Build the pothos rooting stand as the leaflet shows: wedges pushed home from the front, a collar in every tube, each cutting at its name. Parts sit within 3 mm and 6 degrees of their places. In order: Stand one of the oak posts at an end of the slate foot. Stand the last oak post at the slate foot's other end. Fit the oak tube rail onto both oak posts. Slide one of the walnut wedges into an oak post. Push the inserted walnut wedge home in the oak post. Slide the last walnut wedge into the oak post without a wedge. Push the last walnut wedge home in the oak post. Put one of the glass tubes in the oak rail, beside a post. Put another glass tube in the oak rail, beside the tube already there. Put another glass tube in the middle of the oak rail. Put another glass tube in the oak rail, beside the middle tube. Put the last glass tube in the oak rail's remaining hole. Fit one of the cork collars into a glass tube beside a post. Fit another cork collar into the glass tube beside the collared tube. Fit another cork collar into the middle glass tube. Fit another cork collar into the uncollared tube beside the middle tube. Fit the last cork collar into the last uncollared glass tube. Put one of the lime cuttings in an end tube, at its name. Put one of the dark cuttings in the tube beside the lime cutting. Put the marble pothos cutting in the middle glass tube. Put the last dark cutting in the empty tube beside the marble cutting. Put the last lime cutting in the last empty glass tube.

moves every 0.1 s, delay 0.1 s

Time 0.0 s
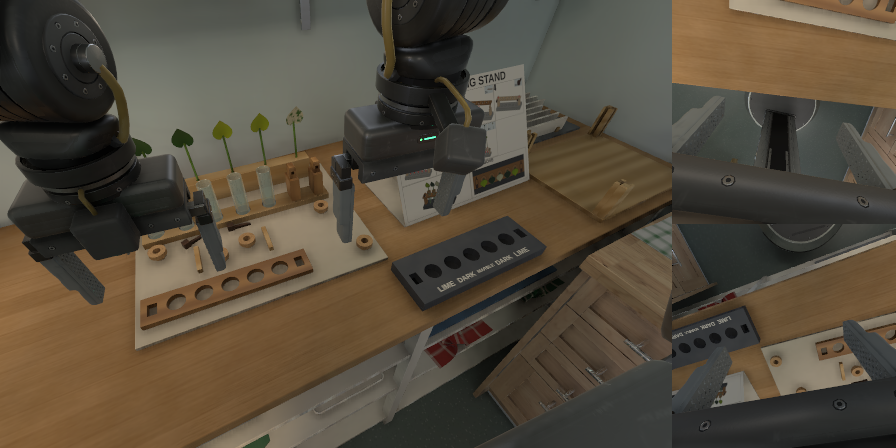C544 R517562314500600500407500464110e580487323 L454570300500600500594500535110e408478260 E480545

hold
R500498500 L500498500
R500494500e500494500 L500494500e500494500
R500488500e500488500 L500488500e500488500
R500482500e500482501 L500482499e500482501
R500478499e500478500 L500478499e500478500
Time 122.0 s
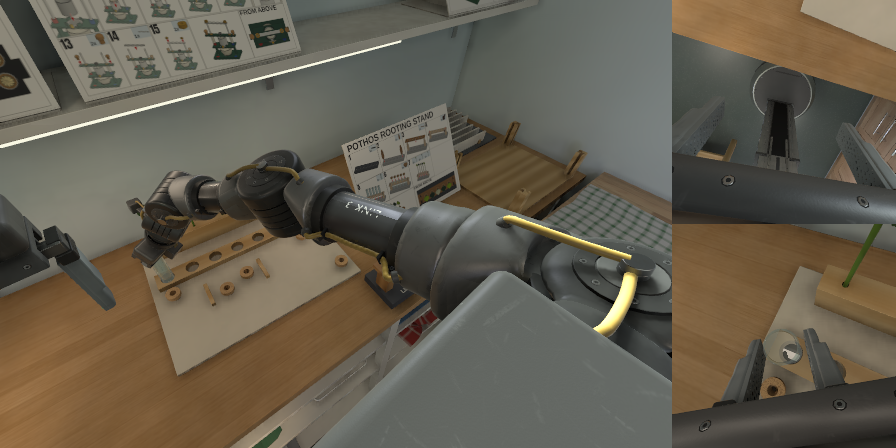C546 R387656371445581520534500594031e481576339 L433570281500600500576500565110e403477227 E460546

hold
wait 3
R500488500
R502475500
R511467503
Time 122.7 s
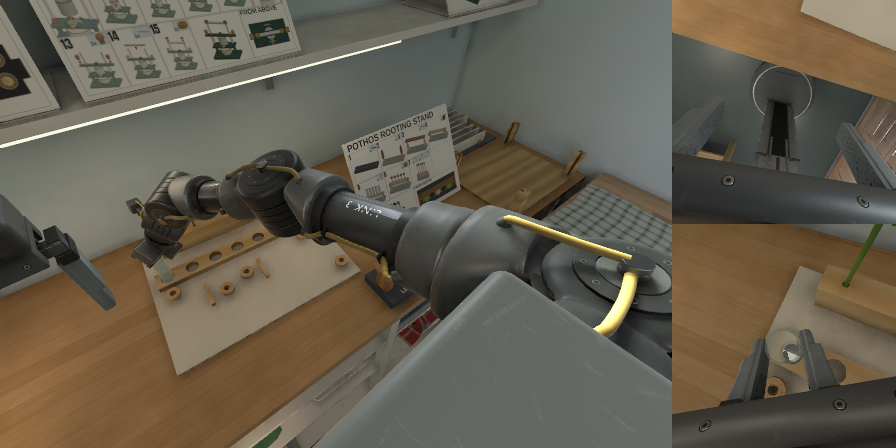C546 R387654371445581520534500594031e482573342 L433570281500600500576500565110e403477227 E460546

R524467504499499500500
R540469507499498500500
R550474508
R556479509500498500500
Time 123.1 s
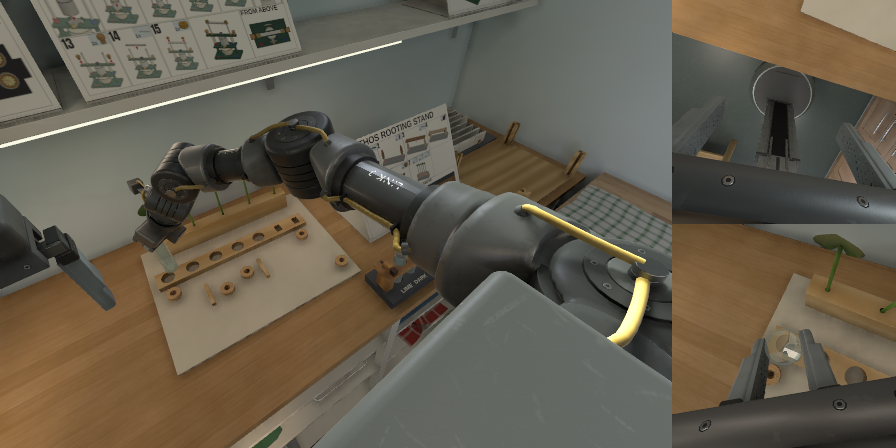C546 R400640374444581519532500595031e498564357 L433570281500600500576500565110e403477227 E460546

R558482509500498500500
R559485508499497500500e560483526
R559487508499497500500
R559489509
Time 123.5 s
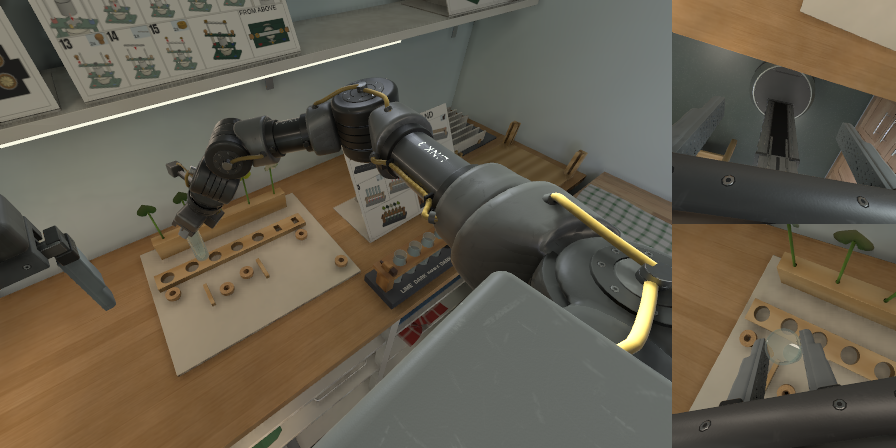C546 R420634377444581518530500596031e522558368 L433570281500600500576500565110e403477227 E460546

R559491509500498500500
R560493509500497500500
R561494509499497499500
R561495509499497499500
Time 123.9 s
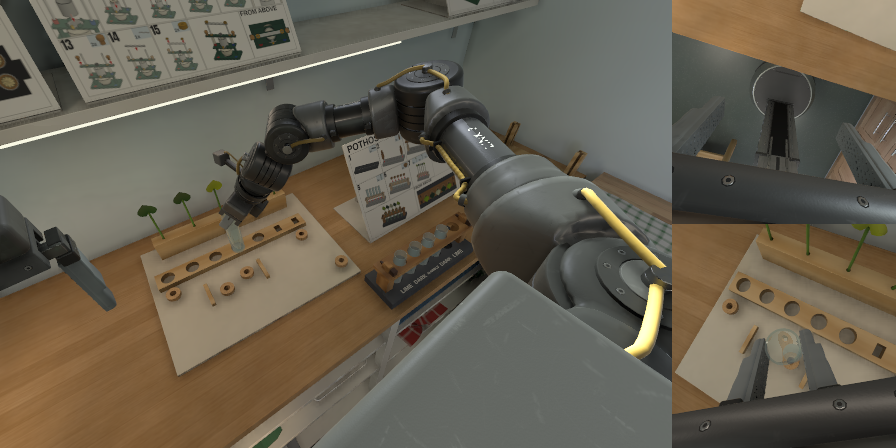C546 R446631381443581516526500596031e545556371 L433570281500600500576500565110e403477227 E460546

R561494509500497500500
R560495508500497500500
R560495509500497500500
R559494508499497500500
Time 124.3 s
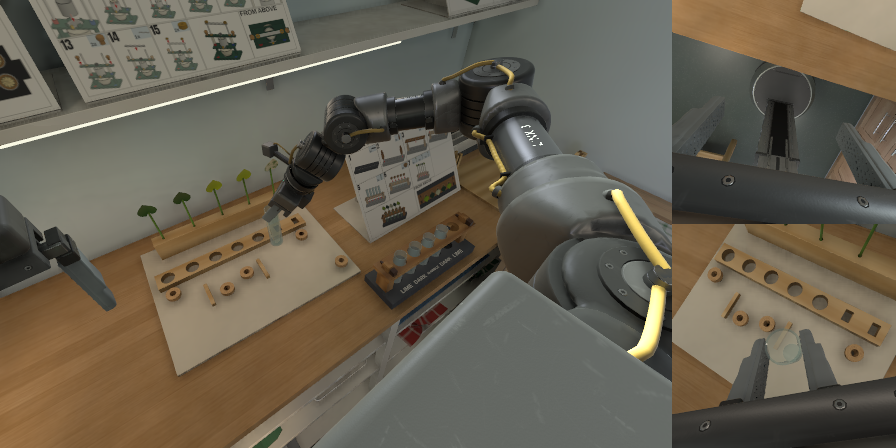C546 R467629384443581514523500597031e569555369 L433570281500600500576500565110e403477227 E460546

R559493509499497500500e554494483
R559492509e553493481
R559492508500498500500
R559492508500497499500
